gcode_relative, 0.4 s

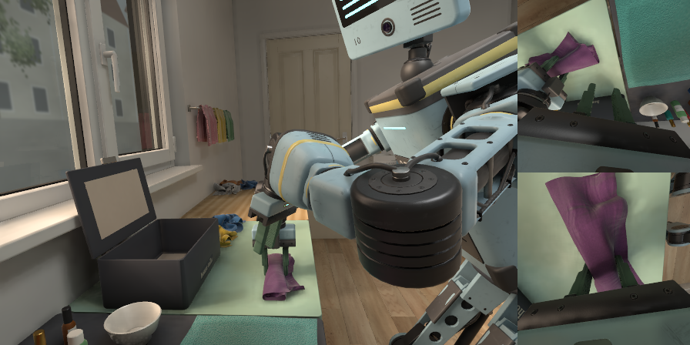R 466 13 16, 0 0 -100, -100 -1 0, 41. L 472 166 147, 29 -17 -94, 50 87 0, 30. Base. Camera 390 794 389, 14 -98 -14, -99 -13 -5

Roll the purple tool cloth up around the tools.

T1 G91 G1 X0.0 Y0.0 Z0.0 A0.0 B0.0 C-0.5 S35.2
